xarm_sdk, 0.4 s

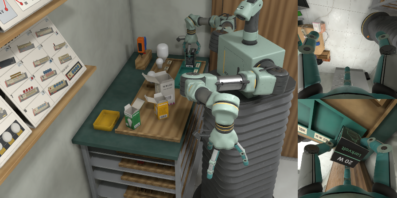R -66 -753 125, 2 -3 -100, -64 -77 1, 70, tips 0 -37 146, 39 22 146, -40 23 146. L 424 439 356, 0 0 -100, 0 -100 0, 142, tips 0 82 147, 71 -41 147, -71 -41 147. Base. Camera 933 1184 1241, -27 -78 -57, -93 37 -6
right.set_servo_cartesian([-66.2, -752.6, 124.9, 179.5, -1.6, -39.4])
right.set_gripper_position(417)
right.move_thumb(0.0, -37.5, 146.3)
right.move_index(39.4, 22.4, 146.2)
right.move_middle(-39.7, 22.8, 146.1)
left.set_servo_cartesian([423.6, 438.7, 356.2, -180.0, 0.1, 0.0])
left.set_gripper_position(850)
left.move_thumb(0.0, 82.0, 146.6)
left.move_index(71.1, -41.0, 146.5)
left.move_middle(-71.1, -41.0, 146.5)
base.move(0.0, 0.0, 0.0)

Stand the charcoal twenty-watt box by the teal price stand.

right.set_servo_cartesian([-66.0, -752.5, 125.3, 179.5, -1.5, -39.4])
right.set_gripper_position(451)
right.move_thumb(0.0, -41.0, 146.5)
right.move_index(42.3, 23.9, 146.5)
right.move_middle(-42.7, 24.2, 146.3)
left.set_servo_cartesian([423.7, 438.8, 356.3, -180.0, 0.1, 0.0])
base.move(0.0, 0.1, 0.0)
